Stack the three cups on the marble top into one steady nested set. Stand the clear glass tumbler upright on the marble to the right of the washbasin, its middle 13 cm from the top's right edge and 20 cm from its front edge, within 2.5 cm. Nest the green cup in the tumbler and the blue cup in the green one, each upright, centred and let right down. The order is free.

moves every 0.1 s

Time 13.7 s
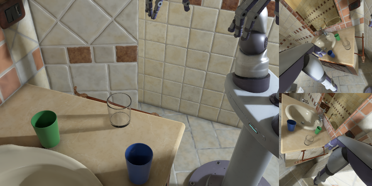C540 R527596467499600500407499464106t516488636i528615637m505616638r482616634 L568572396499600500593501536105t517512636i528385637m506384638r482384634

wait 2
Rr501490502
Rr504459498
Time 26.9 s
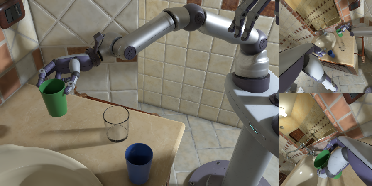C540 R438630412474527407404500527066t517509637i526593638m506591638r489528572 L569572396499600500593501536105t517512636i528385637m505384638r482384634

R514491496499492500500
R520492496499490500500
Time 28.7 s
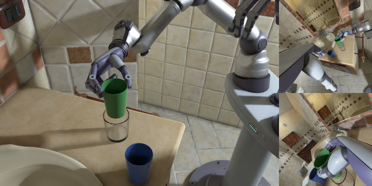C540 R482624404534526410406500465066t517509637i526593638m506591638r489528572 L569572396499600500593501536105t517512636i528385637m506384638r482384634

R499531499
R500537499
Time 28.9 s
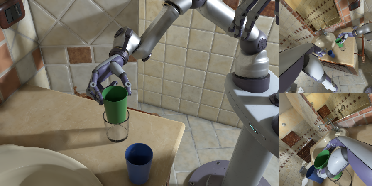C540 R482633403534526410406500465066t517509637i526593638m506591638r489528572 L568572396499600500593501536105t517512636i528385637m505384638r482384634

R500534500
R500527500
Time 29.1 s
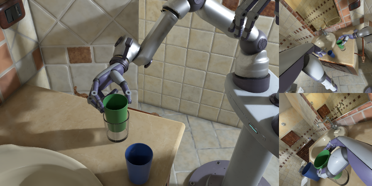C540 R482640403534526410406500465066t517509637i526593638m505591638r489528572 L568572396499600500593501536105t517512636i528385637m506384638r482384634

R500517500
R500513500
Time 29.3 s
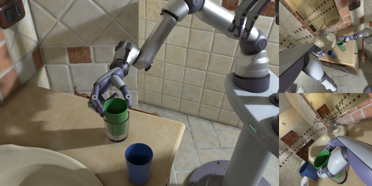C540 R482644403534526410406500465066t517509637i526593638m506591638r489528572 L568572396499600500593501536105t517512636i528385637m506384638r482384634

hold
R500502500
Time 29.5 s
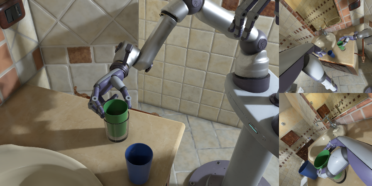C540 R482644403534526410406500465066t517509637i526593638m506591638r489528572 L569572396499600500593501536105t517512636i528385637m505384638r482384634

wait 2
R500500500t500507500i500496500m500496499r500500499
R500499500t500503500i500499500m500499500
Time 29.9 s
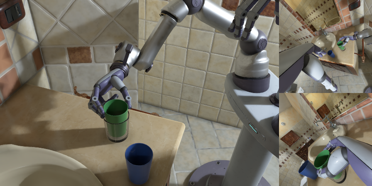C540 R482644403534526410406500465066t517509637i526593638m505591638r489528571 L568572396499600500593501536105t517512636i528385637m506384638r482384634

Rt500499500i500501500m500501500r500500501
Rt500499500m500501500r500500501
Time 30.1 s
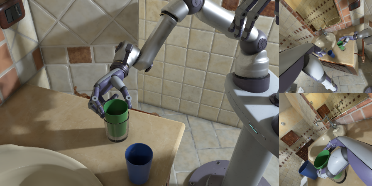C540 R482644403534526410406500465068t516508637i526593638m505592638r489528571 L568572396499600500593501536105t517512636i528385637m505384638r482384634

Rt500498500i500502500m500502500
Rt500498500i500503500m500503500
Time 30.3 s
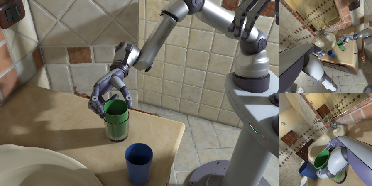C540 R482644403534526410406500465069t516507637i526594638m506593638r489528572 L568572396499600500593501536105t517512636i528385637m505384638r482384634

Rt500495500i501506500m500507500r500500503
R500498500t500490500i501510500m500512500r500501509
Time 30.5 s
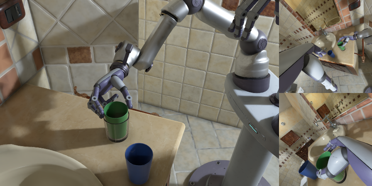C540 R482644403534526410406500465074t516506637i527597638m506596638r489528572 L568572396499600500593501536105t517512636i528385637m505384638r482384634

R500490500t500489500i501510500m500512500r500502510
R500479499t500493500r500502510
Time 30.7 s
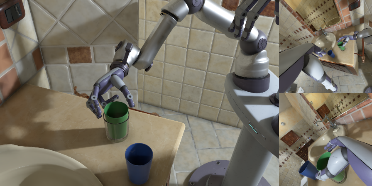C540 R482643403534526410406500465090t516498637i527604638m506604638r489529579 L568572396499600500593501536105t517512636i528385637m506384638r482384634

R501466497m500503500r500502508
R503459493501500500500
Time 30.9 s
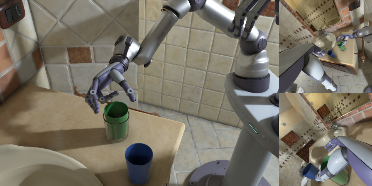C540 R482635403534526410406500465095t516495637i528607638m505607638r489530585 L568572396499600500593501536105t517512636i528385637m506384638r482384634

R507471486506504501500r500501503
R511488480512509501500
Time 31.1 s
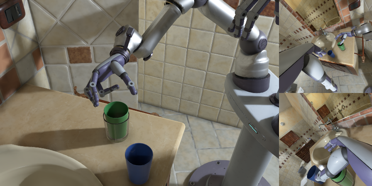C540 R483629400531530410405501468095t516495637i528607638m506607638r489530587 L568572397499600500593501536105t517512636i528385637m505384638r482384634

R513499476514511502500r500500501
R514503473515511502500
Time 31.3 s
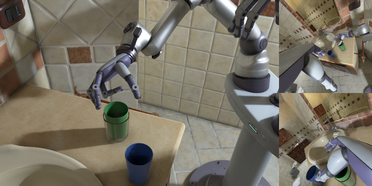C540 R485628395523540411403503476095t516495637i528607638m506607638r489531588 L568572397499600500593501536105t517512636i528385637m505384638r482384634

R515505470515511502500
R514504472515510502500
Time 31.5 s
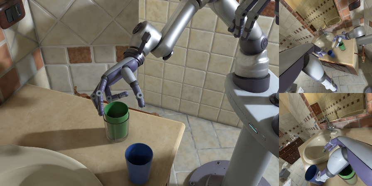C540 R488630389516549414401504484095t516495637i528607638m505607638r489531588 L568572397499600500593501536105t517512636i528385637m505384638r482384634

R512503479512507501500
R507502487507505501500
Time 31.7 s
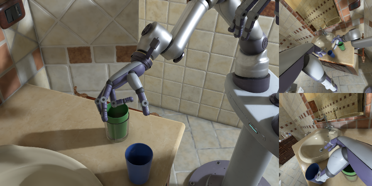C540 R490631384511557419401505490095t516495637i528607638m506607638r489531588 L568572396499600500593501536105t517512636i528385637m505384638r482384634

R504501490504504501500
R503501491504503501500
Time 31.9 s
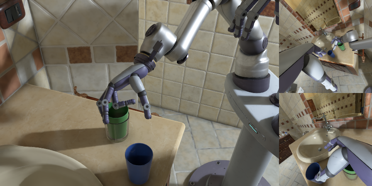C540 R491631382508560421400505493095t516495637i528607638m506607638r489531588 L568572396499600500593501536105t517512636i528385637m506384638r482384634

R504501492504503501500
R505502491504503501500
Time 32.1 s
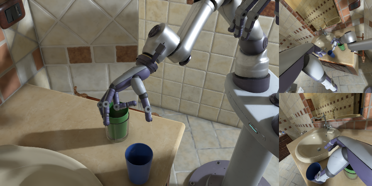C540 R492631380506563422400505496095t516495637i528607638m505607638r489531588 L568572396499600500593501536105t517512636i528385637m506384638r482384634

R506502489505504501500
R509503481509507501500
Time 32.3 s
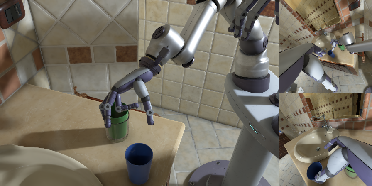C540 R493632379504565424400504498095t516495637i528607638m505607638r489531588 L568572396499600500593501536105t517512636i528385637m505384638r482384634

R512503473513510502500
R513504471515510502500
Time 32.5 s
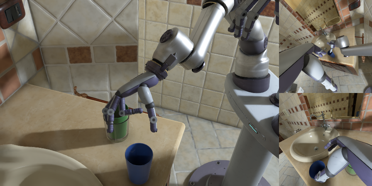C540 R495633372498572431400503507095t516495637i528607638m505607638r489531588 L569572396499600500593501536105t517512636i528385637m505384638r482384634

R512505476514509502500
R510510483509506501500
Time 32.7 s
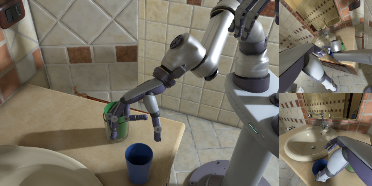C540 R498634367492579439401501514095t516495637i528607638m506607638r489531588 L568572396499600500593501536105t517512636i528385637m506384638r482384634

R505512490503503501500
R502508495
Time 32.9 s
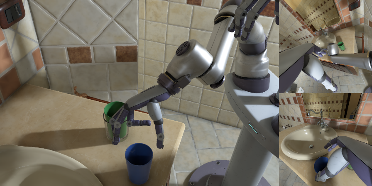C540 R498637365490581442401500516095t516495637i528607638m506607638r489531588 L568572397499600500593501536105t517512636i528385637m505384638r482384634

hold
hold
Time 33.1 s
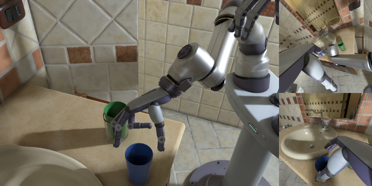C540 R499638365490581442401500516095t516495637i528607638m506607638r489531588 L568572396499600500593501536105t517512636i528385637m506384638r482384634

R499501500
R500506499
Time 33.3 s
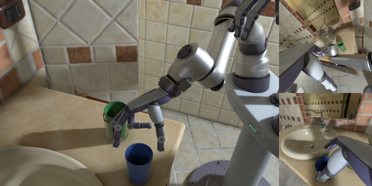C540 R499638365490581442401500516095t516495637i528607638m506607638r489531588 L568572396499600500593501536105t517512636i528385637m506384638r482384634

R500512498
R500519498
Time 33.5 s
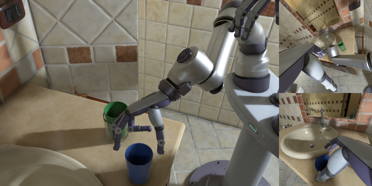C540 R499641364490581442401500516095t516495637i528607638m506607638r489531588 L568572396499600500593501536105t517512636i528385637m506384638r482384634

R500523500
R501520500
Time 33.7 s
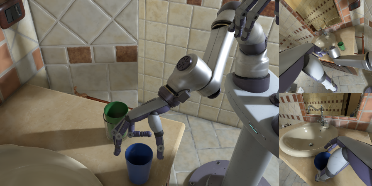C540 R499646364490581442401500516095t516495637i528607638m505607638r489531588 L568572396499600500593501536105t517512636i528385637m505384638r482384634

R500514500
R500507500
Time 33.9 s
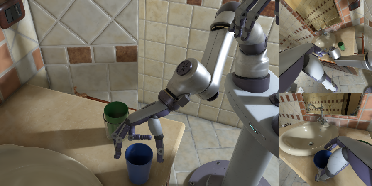C540 R499649364490581442401500516095t516495637i528607638m505607638r489531588 L568572396499600500593501536105t517512636i528385637m505384638r482384634

hold
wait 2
R500500500t500503500i500497500m500497500
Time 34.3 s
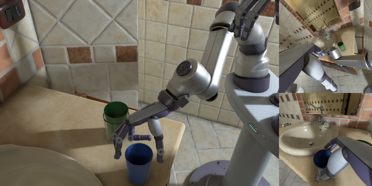C540 R499649364490581442401500516095t516495637i528607638m505607638r489531588 L568572396499600500593501536105t517512636i528385637m506384638r482384634

R500501500t500508500i499491500m500492500
Rt500512500i499488500m500488500
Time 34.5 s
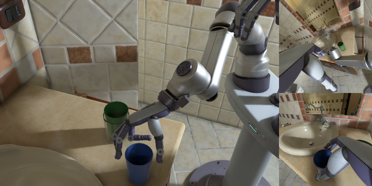C540 R499649364490581442401500516088t516499637i527603638m506604638r489531588 L568572396499600500593501536105t517512636i528385637m505384638r482384634

Rt500511500i499488500m500488500
Rt500511500i499488500m500488500
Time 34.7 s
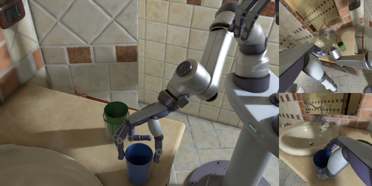C540 R499649364490581442401500516072t516507637i526595638m506596638r489531588 L568572396499600500593501536105t517512636i528385637m505384638r482384634

Rt500511500i499488500m500488500
Rt500498500i500501500m500488500
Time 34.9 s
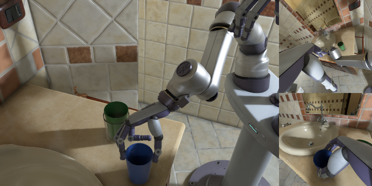C540 R499649364490581442401500516066t516508637i526591638m506590638r489531588 L568572396499600500593501536105t517512636i528385637m505384638r482384634

Rt500503500i500499500m500500499
Rt501509500i500499500m500500499r500499496
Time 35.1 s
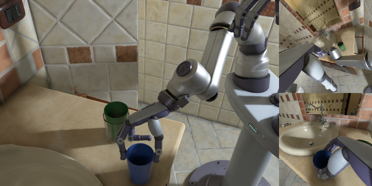C540 R499649364490581442401500516067t516506637i526591638m506588639r489531588 L568572396499600500593501536105t517512636i528385637m505384638r482384634

R500498500t501515500i500495500m500500499r500498495
R500490500t501512500m500496499r500499495
